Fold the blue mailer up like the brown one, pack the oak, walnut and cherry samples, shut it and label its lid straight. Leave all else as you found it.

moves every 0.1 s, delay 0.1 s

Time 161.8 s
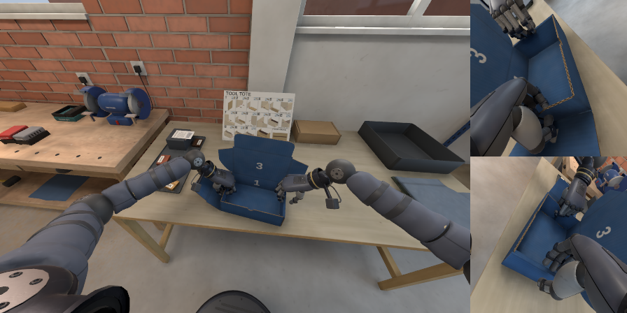C543 R549633333499600502405499533020t515528625i521565625m504561621r487566622l472568609e621587264 L490646349501600502400501502000t517463606i519449608m506455563r490457556l478459551e404599304 E511543

R504488500m499507506
R499483502m500506504 Lt504483490i503514489
R483487507m500501500 Lt501494497i501505497
R466494513m501498498 Lt500501500i500499500
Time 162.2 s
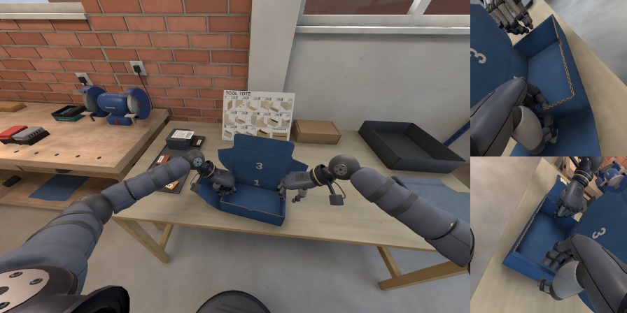C543 R549628333500600500406500533024t515528625i521565625m503569628r487566622l472568609e619585266 L490646349501600502400501502000t517463606i519449608m506455563r490457556l478459551e403598303 E511543

R457501517m500497498 Lt500502500i499498500
R459506517m500498499 L498503501t500504501i499496501
R469519512e479509517 L497487501t500505501i499496501
R482534507e485513506 L495468502498500499500t500504500i499493500m500501503r500502503l500501502
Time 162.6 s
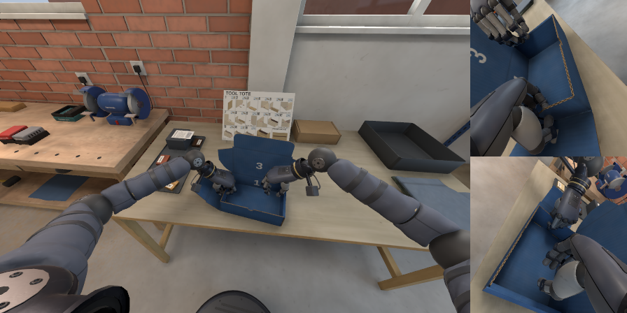C543 R533629338500600500405500533023t515528625i521565625m504566626r487566622l472568609e609589277 L490646348500600501400500501000t516466606i519446609m506455563r490457556l478459551e403598303 E511543

R492543502e490517498 L487457504498502495500t500510501i498486499m500501507r500501503l500501503
R498542500 L476461506498504491500t499517502i498480499m500501509r500502506l501503504
R500531499 L468470509498505487500t498517509i497475508r500501505l501501505
R500519500 L464478511498505485500t497517512i498484508m500500505r500500504
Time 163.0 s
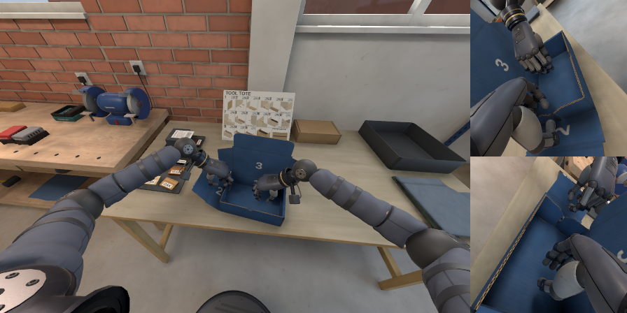C543 R529646340500600500406501533022t515528625i521565625m504565625r487566622l472568609e605595276 L483629350510600499401510505022t516480608i517429608m506457570r490459561l478461555e396592301 E511543

R500512500 L462482512498506484500t498509507i499491507r500500502l500499503
R500511500 L462483512498506484500i500496503r500500502l500500502e488495491
R500507499 L464483511498506485500i500498502
R501508499 L464483512498506485500t501500500l501500501
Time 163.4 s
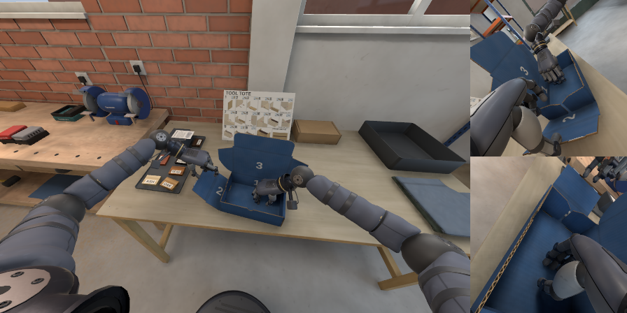C543 R529650340500600500406500533023t515528624i521565625m504565625r487566622l472568609e605596276 L468621355532594495406533513041t513492617i515415618m506457574r490459564l478461558e390590297 E511543

L464485513498506485500r500501501
L466486512498506486500t501500500
L479491508498504491500r500501501
Rt500501500
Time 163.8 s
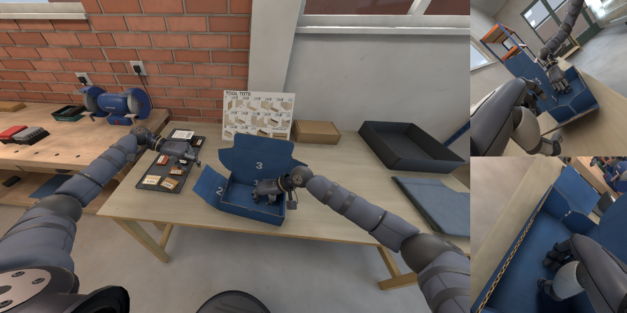C543 R529650340501600500406501533023t515528624i521565625m504565625r487566622l472568609e605596276 L454614360551585489417552519041t515492617i515415618m506457574r490460566l479461559e392590298 E511543

Ri500501501 L501500501
Rm501500500
hold
hold
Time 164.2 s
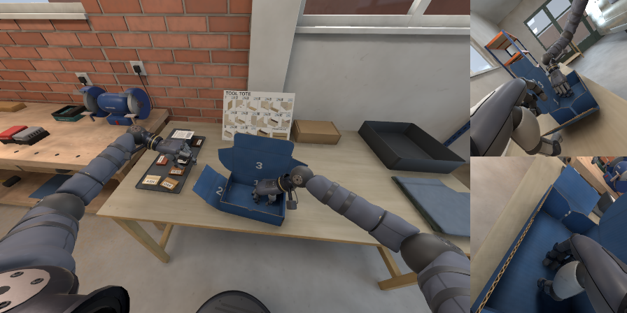C543 R529649340500600500406500533023t515528624i521564626m505565625r487566622l472568609e605597276 L453614360552585488418553519041t515492617i515415618m506457574r490460566l479461559e392590299 E511543

Ri500502500 L501501502
Rt500502500m499500500
L501501502
L500501502
hold
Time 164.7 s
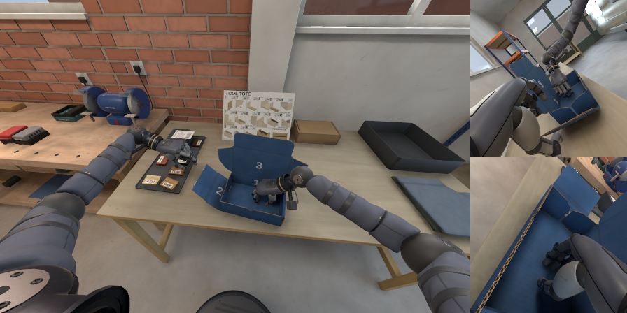C543 R529650340500600500406500533022t515528624i521565625m504565625r487566622l472568609e605596276 L453614360552585488417553519041t515492617i515415618m506457574r490460566l479461559e392590299 E511543

hold
Li500499500m500500501
Lt501505504i501494504m499499512r500501505l500501502
Lt503512506i503486507m498489532r499498527l501503514
Lt500516506i505483505m498460547r497471551l499491538
Lt500515503i505487502m498441539r497443550l494459547
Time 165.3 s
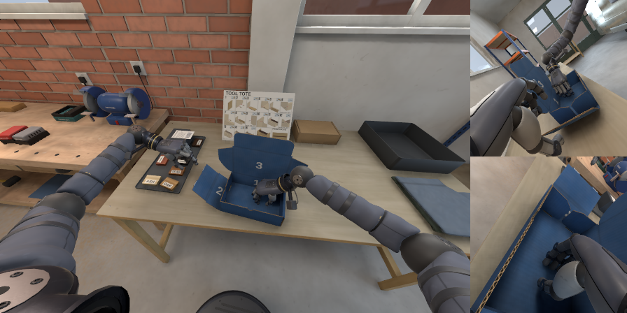C543 R529650340501600500406500533022t515528624i521565625m504565625r487566622l472568609e605596276 L453614360552585488417553519056t517500622i517404624m505453596r489462582l480464567e392590299 E511543

Lm499448519r499443530l491437530
Lt499504500m500474503r500462506l494447508
Lt499501499m500490499r501481498
Lr500489498l501490495
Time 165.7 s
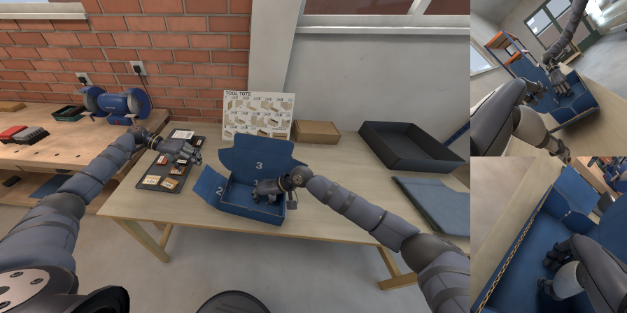C543 R529650340501600500406500533022t515528624i521565625m504565625r487566622l472568609e605596276 L453614360552585488417553519096t515512623i521394624m504397625r488402623l472403606e392590299 E511543

L499504501500500499500t500491501i500508501m500508500r500506499l501509503
L496509501499499496500t500484501i500512501m500512500r500511500
Ri500501501 L494513502498499494500t500483501i500513500m500512500r500511500
L494514502498499493500t500488500i500511500m500512500r500511500l499502500
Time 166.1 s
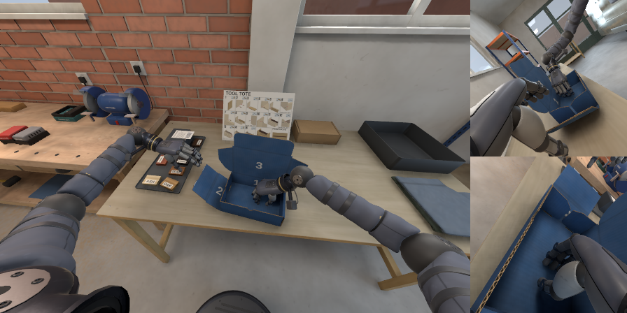C543 R529650340500600500406500533022t515528624i521565625m504565625r487566622l472568609e605596276 L452616360555583488419556518081t515500624i521404626m504405625r488405622l473412610e392592298 E511543

L494514502499500493500i500505500m500505500r500504500
L494514502499500493500i500505500m500505500r500504500
L494514501498499494500t500496500i500501500m501500500r500503500
Ri500503501 L495515501498499494500t500492500i500504500m500501500
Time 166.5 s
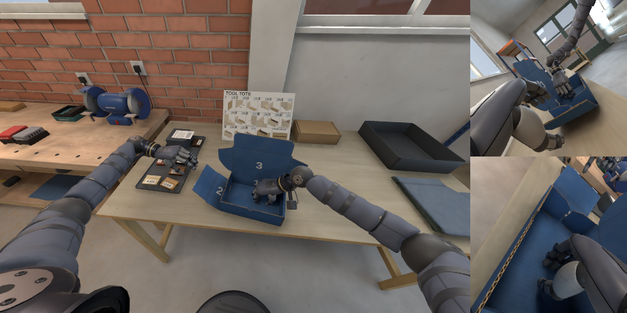C543 R529649340500600500406500533022t515528625i521565626m504565625r487566622l472568609e605596276 L450621360563576487426565516064t515492624i521413625m504412625r488411622l473416611e395596298 E511543

Ri500503500 L495517502499500494500t500500501i500502500m500502500l500500499
L496519502499500494500t500502500
L497520501499500496500l500500499
L499521501499500498500t500502500l499494498e508503504
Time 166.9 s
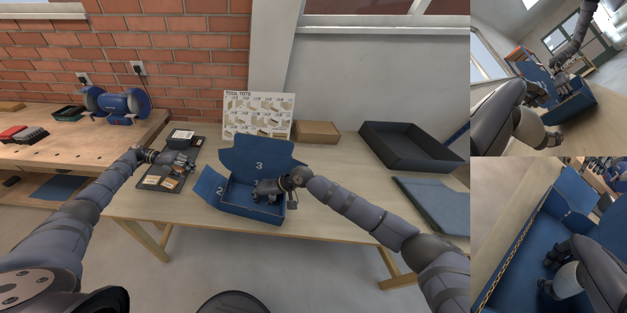C543 R529650340500600500406500533022t515528624i521565625m504565625r487566622l472568609e605596276 L448628360570570486432572515061t515490625i521415625m504414625r488414622l474419611e399599299 E511543

L501521501499500499500
L502520501
L508516499500500500500
Ri500502501 L517509497
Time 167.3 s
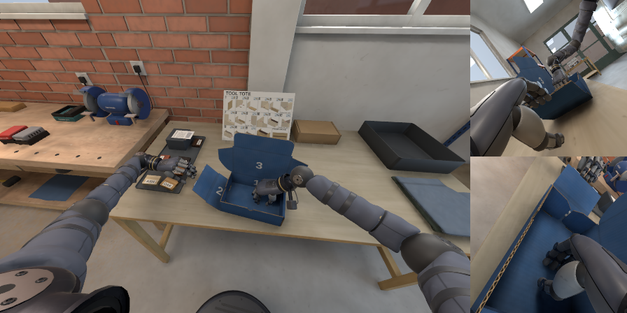C543 R529650340501600500406500533022t515529624i521566625m504565625r487566622l472568609e605596276 L448636360571569485433573514062t515492625i521415625m504414625r488414622l474416611e402601300 E511543

L523503495l500500499
L524500494l499496499
L523496495500500498500
L521490495499500496500
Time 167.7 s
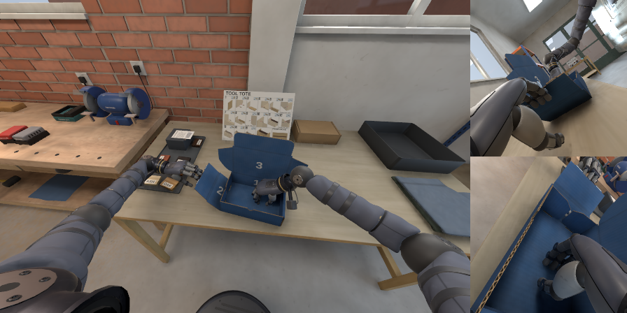C543 R529649340500600500406500533022t515528624i521565625m504565625r487566622l472568609e605596276 L458637357571569485433573514062t515492625i521415625m504414625r488414622l474417611e402604297 E511543

L521487496499500495500l500499499e498503494
L521488496499500495500l500499499
L522490495499500495500l500500499
L523492495498499495500l500500499
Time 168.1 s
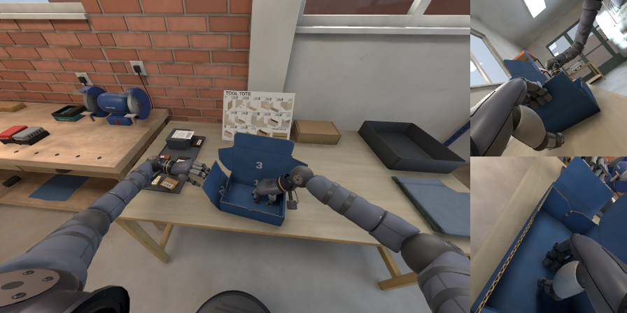C543 R529649340500600500406500533022t515528624i521565625m504565625r487566622l472568609e605596276 L467632355576563484438577513062t515492625i521415625m504415625r488414622l474417611e402606295 E511543

L523494495498499496500l499495498
L524496494499500496500
L525498494500500496500l498494498
L525499495500500498500i501499500
